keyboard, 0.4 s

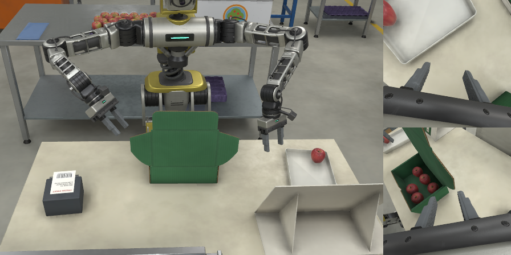R -223 836 1195, 65 70 -30, -42 0 -91, 42. L 343 954 1279, 16 96 -21, -78 0 -62, 67. Base. Camera 1062, 2 57 82, 100 -3 0

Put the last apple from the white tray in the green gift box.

L> d93 f6 w18 i1 q1 j1
